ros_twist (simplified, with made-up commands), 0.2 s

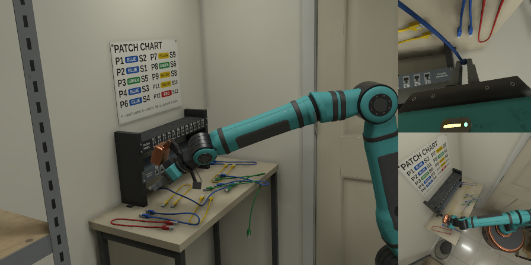R 760 441 110, 74 25 -62, -32 95 0, 13. Camera -175 1374 599, 60 -76 -23, -79 -61 -6

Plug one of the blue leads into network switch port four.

twist: {linear: {x: 0.003, y: -0.217, z: 0.075}, angular: {x: 0.02, y: -0.13, z: -0.48}}
gripper: {position: 0.000}
